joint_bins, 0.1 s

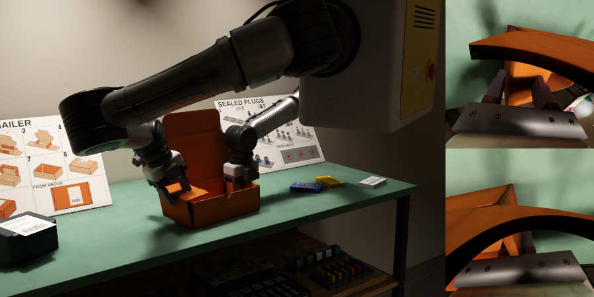R joints 62 40 -99 107 60 -72 92, 419 -163 25, 0 0 -100, -29 -96 0, 9. L joints 67 31 -93 94 87 -59 43, 482 51 85, -12 -40 -91, -26 -87 42, 50. Torso joints 402. Base. Camera -285 900 442, 57 -79 -21, -81 -58 -2

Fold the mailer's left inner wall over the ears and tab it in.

128 128 128 128 128 128 128 17 132 121 122 128 118 122 141 108 128 128 128 128
